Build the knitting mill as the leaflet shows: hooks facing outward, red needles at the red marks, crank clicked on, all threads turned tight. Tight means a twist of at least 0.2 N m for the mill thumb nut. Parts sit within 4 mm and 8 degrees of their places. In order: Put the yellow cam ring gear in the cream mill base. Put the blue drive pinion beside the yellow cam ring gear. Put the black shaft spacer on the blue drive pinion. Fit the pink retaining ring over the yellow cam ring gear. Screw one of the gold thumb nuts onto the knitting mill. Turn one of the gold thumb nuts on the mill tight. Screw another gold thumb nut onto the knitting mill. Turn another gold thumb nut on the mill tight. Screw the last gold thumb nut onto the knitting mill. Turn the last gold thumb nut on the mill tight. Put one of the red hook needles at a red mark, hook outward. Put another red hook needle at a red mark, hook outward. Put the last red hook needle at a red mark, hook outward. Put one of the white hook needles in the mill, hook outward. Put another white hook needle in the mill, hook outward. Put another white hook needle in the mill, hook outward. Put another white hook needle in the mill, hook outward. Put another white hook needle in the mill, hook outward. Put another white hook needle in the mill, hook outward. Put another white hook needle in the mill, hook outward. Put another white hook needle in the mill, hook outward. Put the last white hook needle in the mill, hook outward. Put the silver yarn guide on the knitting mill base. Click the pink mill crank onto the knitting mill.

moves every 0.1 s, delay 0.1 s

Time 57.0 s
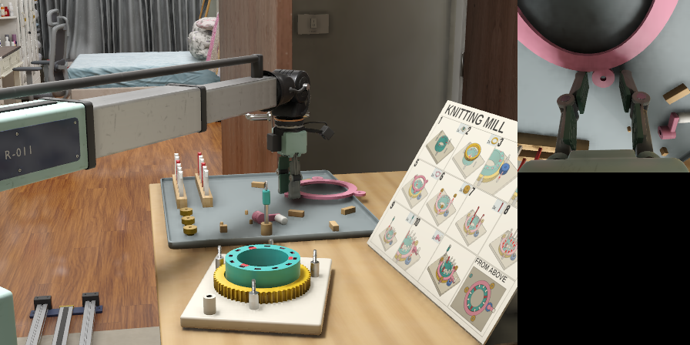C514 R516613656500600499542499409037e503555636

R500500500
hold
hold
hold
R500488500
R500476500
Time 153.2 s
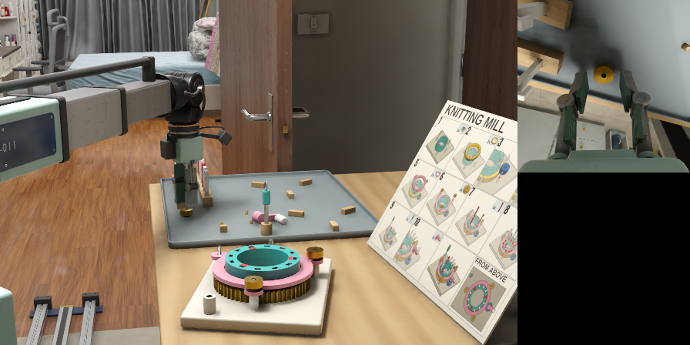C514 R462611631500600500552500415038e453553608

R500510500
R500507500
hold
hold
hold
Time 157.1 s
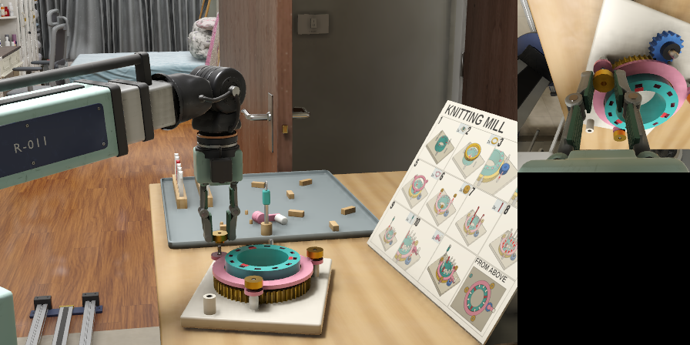C514 R484598543500600500598500519024e466543526

R500500500
R499502500
R499504499
R499506499
R500506499
R500506500
R500506500
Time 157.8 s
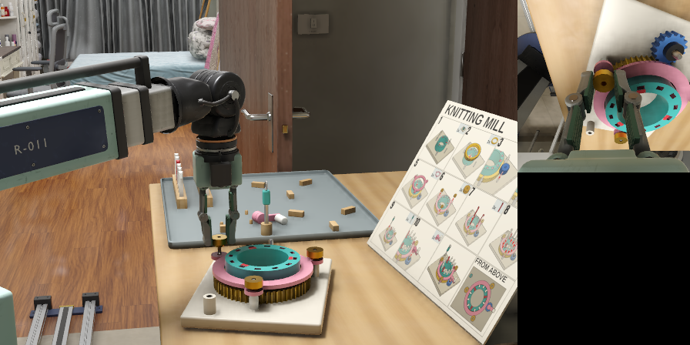C514 R484600543500600500598500519024e466545526

R500507500
R500507500
hold
R500500500
hold
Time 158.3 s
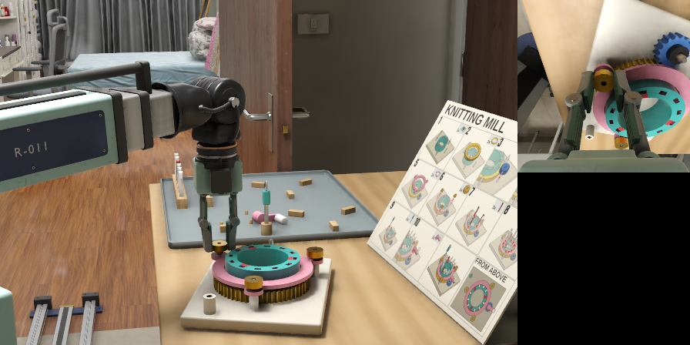C514 R484602543500600500598500519024e466547526

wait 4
R500500500500503500500
R500500501500521500500
R500500501500542500500
R500500501500557499500
R501500501500563499500
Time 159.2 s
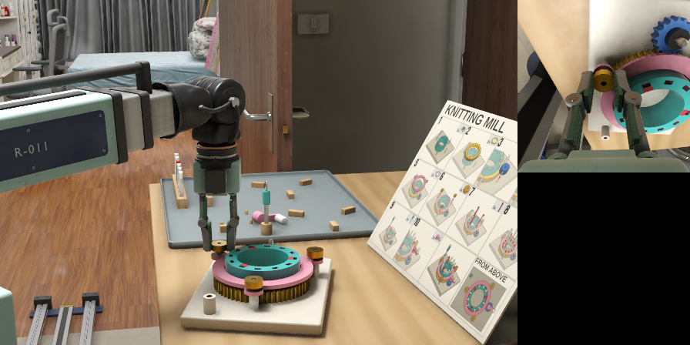C514 R484602543500600500599500488024e466547526

R501500501500565499500
R501500501500565499500
R501500501500565499500
R501500501500565499500
R501500501500565499500
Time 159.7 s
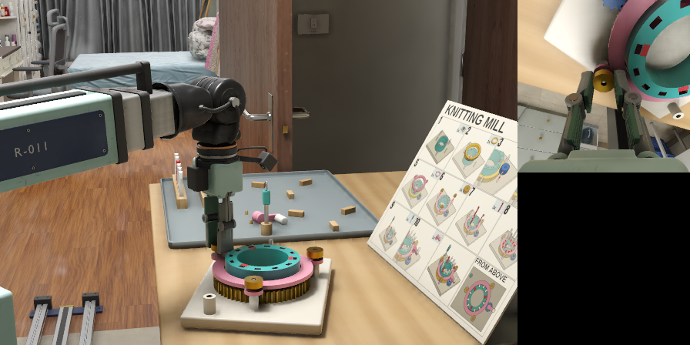C514 R484602543500600499547500412024e466547526

R502500500500565499500
R502500500500565499500
R502500500500566499500
R502500500500566499500
R502500500500565499500
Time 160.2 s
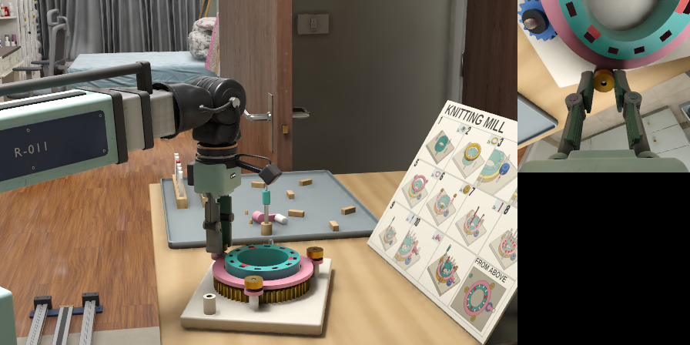C514 R484602543500600500453499412024e466547526

R501500500500565499500
R501500500500565499500
R501500499500565500500
R501500499500565500500
R501500499499565500500
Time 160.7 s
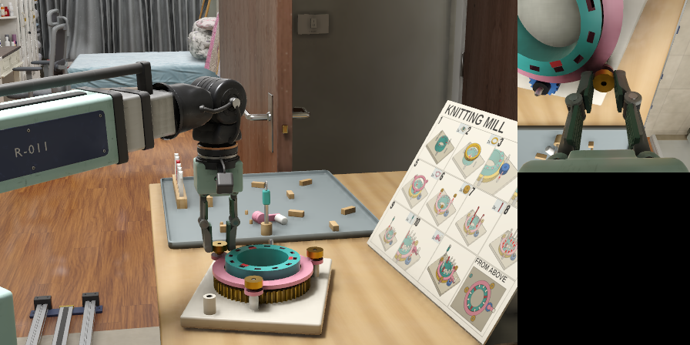C514 R484602543499600500401499490024e466547526

R501500499499562500500
R501500499499544499500
R501500499500523499510
R501500499500508500507
hold
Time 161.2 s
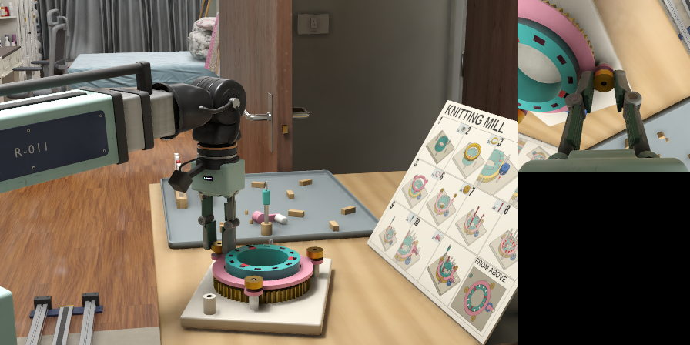C514 R484602543500600500416500554024e466547525

hold
R500500500
hold
R500500501500496500500
R500500501500478500500
R500500501500457500500
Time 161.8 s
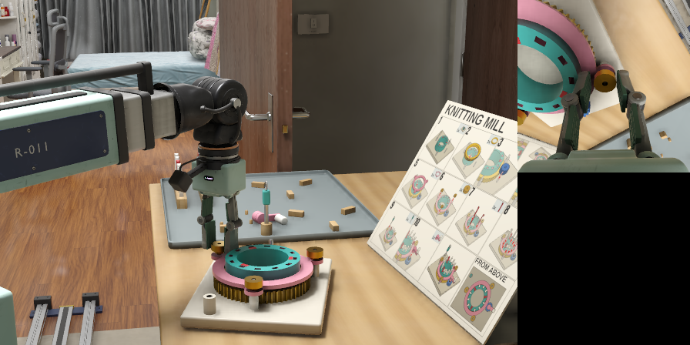C514 R484602543499600500416499554031e466547525

R500500500500442500500
R500500500500437500500
R500500500500435500500
R500500500500435500500
R500500500500435500500
